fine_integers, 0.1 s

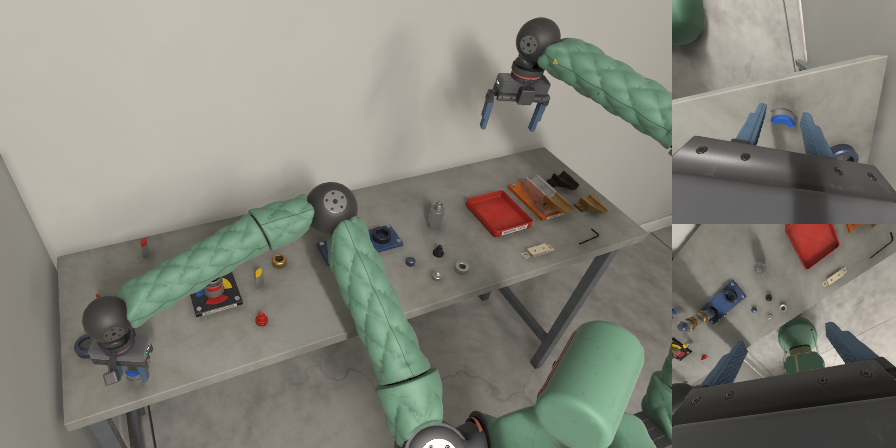R 696 30 457, 0 0 -100, 0 -100 0, 110. L 255 886 49, 0 -1 -100, 7 100 -1, 48. Base. Camera -327 515 1078, 72 -6 -69, -3 -100 7
69594,3018,45733,31410,2,-30,11000,25544,88630,4863,-1060,-31385,151,4823,0,0,0

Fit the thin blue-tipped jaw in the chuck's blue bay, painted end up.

69601,3051,45725,31410,2,-30,11000,25535,88639,4819,-1055,-31388,156,960,0,4,1
